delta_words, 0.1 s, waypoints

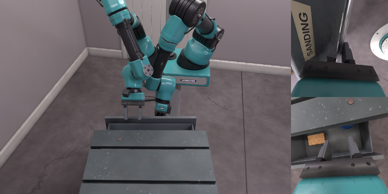R -78 803 845, -4 73 -68, -100 -1 5, 46. L 32 935 942, -22 87 -44, 3 46 89, 16. Camera 992, -2 63 77, 100 3 0

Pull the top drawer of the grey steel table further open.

R right 0 L left 1 down 1 near 1 tipaway 0 close 16
